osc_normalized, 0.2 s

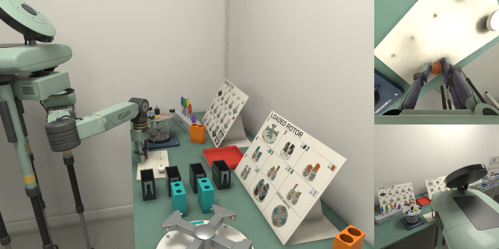R 566 39 30, 0 0 -100, -36 -93 0, 30. Base. Camera 985 -1035 624, -18 91 -36, 98 18 -3

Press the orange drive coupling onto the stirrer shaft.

[0.000, 0.000, 0.000, 0.000, 0.000, 0.000, 0.83, 0.000, 0.000, 0.000]
